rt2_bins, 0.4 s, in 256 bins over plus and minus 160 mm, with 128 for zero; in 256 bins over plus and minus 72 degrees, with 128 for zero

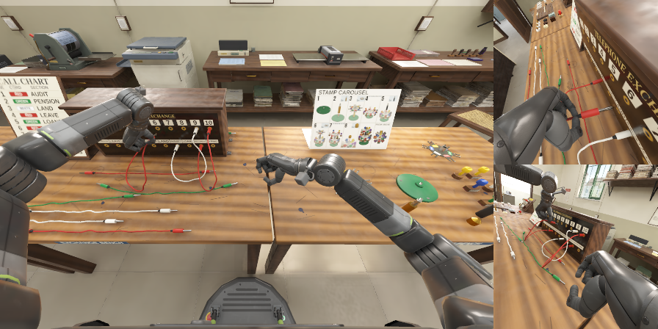R 448 -51 154, 2 53 -85, 76 54 35, 7, tips 18 31 106, 18 63 108, 7 44 74, -10 40 66, -21 39 59. L 593 396 172, 28 -17 -94, 13 -97 21, 0, tips 17 -39 106, 19 -53 108, 7 -46 62, -10 -43 56, -22 -42 51. Base. Head 0 46. Camera 85 1 609, 68 0 -73, 0 -100 0

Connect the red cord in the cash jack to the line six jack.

0 128 128 128 128 128 128 236 128 128 128 128 128 128 128 128 128 128 128 128 128 128 128 136 128 127 128 128 128 255 127 131 130 127 126 130 128 128 128 128 128 127 128 128 128 128 128 128 128 128
